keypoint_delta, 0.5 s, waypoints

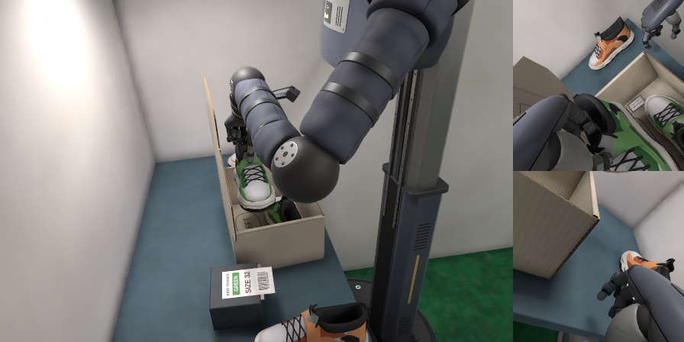R 114 664 1073, -14 99 2, -98 -14 16, 37, tips 15 11 124, 15 83 125, 6 44 74, -10 40 66, -21 39 59. L -57 459 817, -7 98 -16, 18 -14 -97, 4, tips 15 -33 124, 16 -59 125, 7 -45 63, -10 -43 56, -22 -42 51. Base. Camera 718, -4 53 85, 100 8 0

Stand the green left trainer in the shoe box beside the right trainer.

R500500500504501500495499501i500500500m500500499r500500500l500500500 L488592498502500502508500493t503476491i505524489m500500500r500500500l501501500
